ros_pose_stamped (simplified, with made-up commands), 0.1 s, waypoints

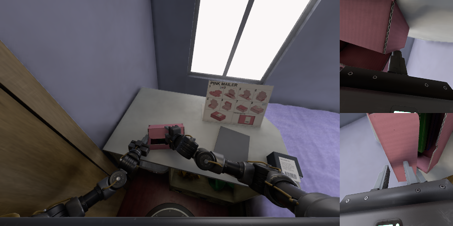R 523 16 174, 74 43 -53, -57 -3 -82, 34. L 540 143 82, 91 -31 -26, 32 95 0, 0. Base. Head 0 49. Camera 123 -1 781, 66 0 -75, 0 -100 0
right_pose: {position: {x: 0.5229, y: 0.0156, z: 0.1739}, orientation: {x: -0.694, y: 0.530, z: -0.187, w: 0.450}}
right_gripper: {position: 0.0340}
left_pose: {position: {x: 0.5399, y: 0.1426, z: 0.0816}, orientation: {x: 0.127, y: 0.785, z: -0.099, w: 0.599}}
left_gripper: {position: 0.0000}
base: {forward: 0.0000, left: 0.0000, turn_left: 0.000}
head: {pan: 0.000, tilt: 0.851}

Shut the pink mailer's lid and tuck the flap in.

right_pose: {position: {x: 0.5262, y: 0.0149, z: 0.1412}, orientation: {x: -0.703, y: 0.549, z: -0.158, w: 0.423}}
right_gripper: {position: 0.0344}
left_pose: {position: {x: 0.5385, y: 0.1432, z: 0.0661}, orientation: {x: 0.128, y: 0.798, z: -0.092, w: 0.581}}
left_gripper: {position: 0.0002}
base: {forward: 0.0001, left: 0.0000, turn_left: 0.000}
head: {pan: 0.003, tilt: 0.850}
